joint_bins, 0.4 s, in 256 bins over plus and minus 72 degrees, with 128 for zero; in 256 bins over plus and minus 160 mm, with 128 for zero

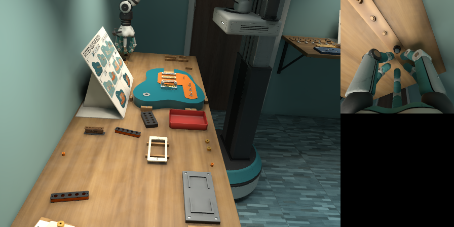R joints 7 58 80 0 41 87, 676 -73 68, 0 0 -100, -6 -100 0, 34, tips 0 -25 147, 24 -8 147, 14 20 146, -15 20 147, -24 -7 146. Torso joints 830. Base. Camera 600 1634 600, -11 -87 -49, -99 9 7

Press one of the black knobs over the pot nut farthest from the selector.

127 129 127 128 128 129 54 128 128 128 128 128 128 128 128 128 128 128 128 128 128 128 128 128 128 128
